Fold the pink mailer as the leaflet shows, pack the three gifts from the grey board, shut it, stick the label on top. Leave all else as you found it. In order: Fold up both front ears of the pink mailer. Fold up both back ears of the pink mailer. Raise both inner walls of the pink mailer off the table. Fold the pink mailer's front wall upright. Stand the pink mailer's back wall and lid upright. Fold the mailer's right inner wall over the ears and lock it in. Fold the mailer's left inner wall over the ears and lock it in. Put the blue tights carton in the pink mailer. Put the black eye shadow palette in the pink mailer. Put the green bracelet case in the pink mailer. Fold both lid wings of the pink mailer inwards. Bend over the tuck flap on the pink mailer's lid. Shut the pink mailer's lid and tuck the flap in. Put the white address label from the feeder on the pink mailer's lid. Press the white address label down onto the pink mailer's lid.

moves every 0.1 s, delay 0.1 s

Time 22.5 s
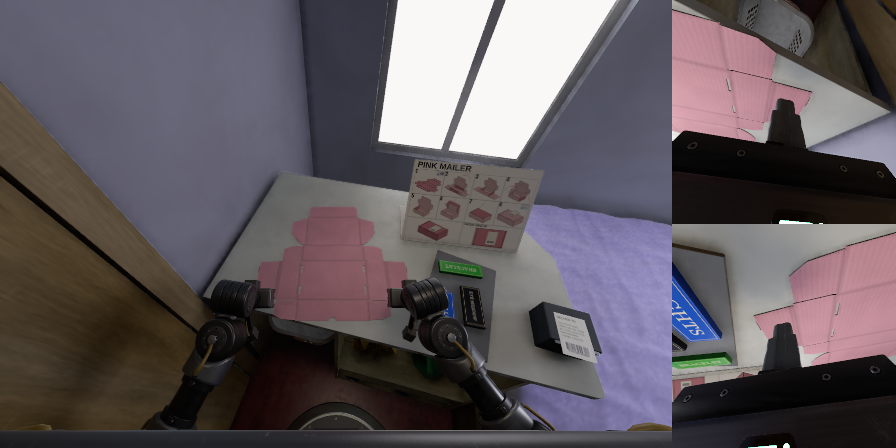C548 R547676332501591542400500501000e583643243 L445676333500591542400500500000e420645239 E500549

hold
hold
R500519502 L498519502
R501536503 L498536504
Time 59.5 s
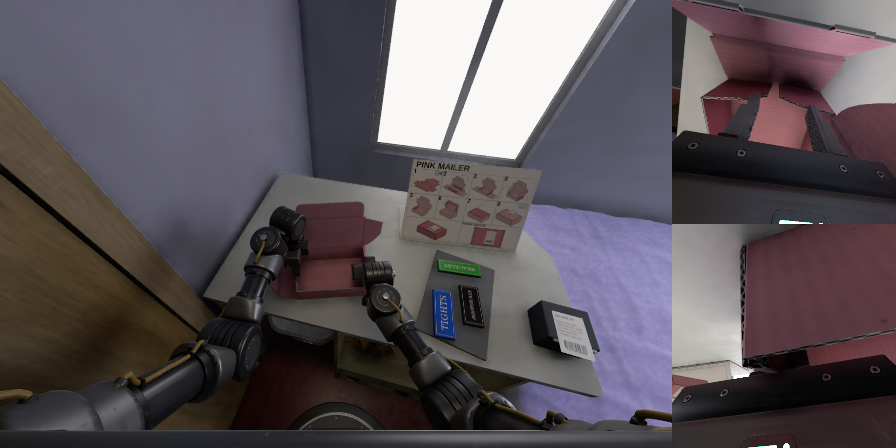C548 R524689367497580560400499496010e553641263 L468677362500600503501497600057e447630287 E500549

hold
hold
hold
hold
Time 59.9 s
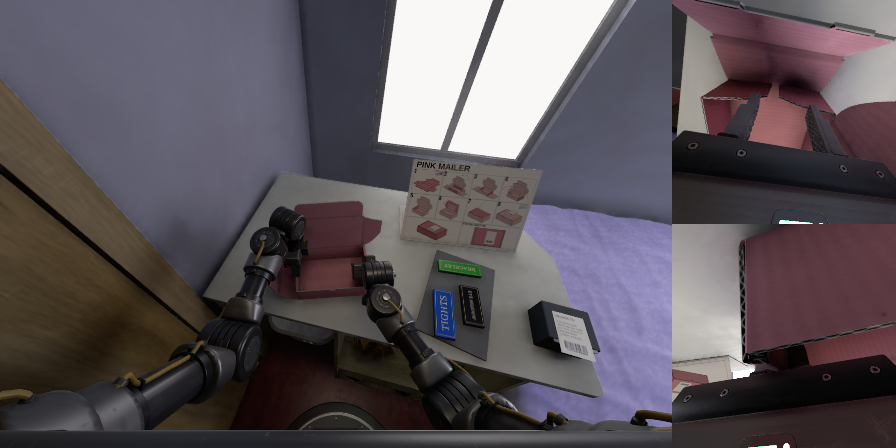C548 R524688367497579561400500496010e554641263 L468678362500600503501497600057e447630287 E500549

hold
R500501502500500500507
R501503502
R501506502
R502511502
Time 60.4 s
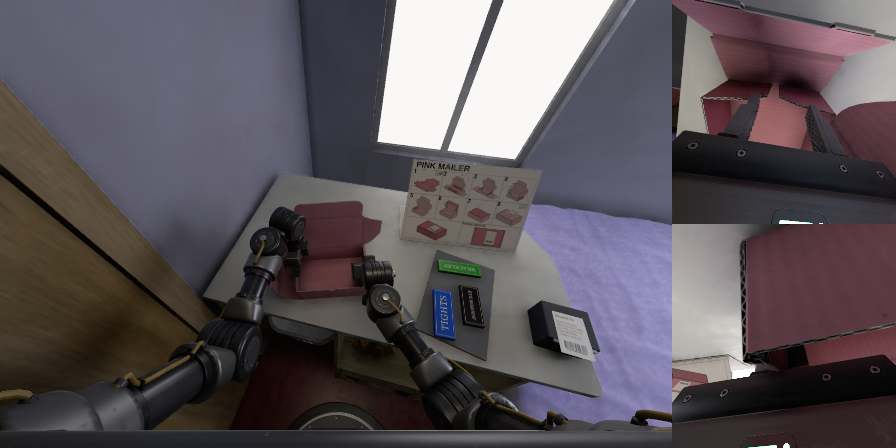C548 R524688367497579561400501495009e554641263 L468678362500600503501497600057e447630287 E500549

R502515502
R503519502
R503524502500501500500
R504524502
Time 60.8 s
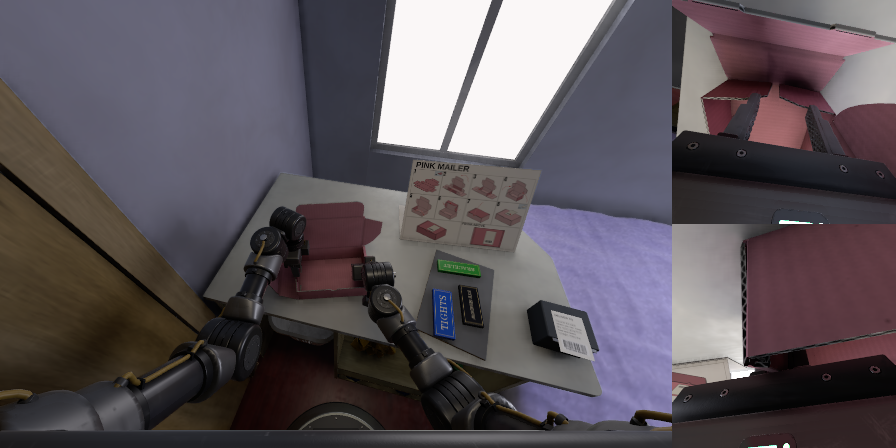C548 R524690368496579561400500494010e554641264 L468678362500600503501497600057e447630288 E500549

R503523502
hold
hold
hold
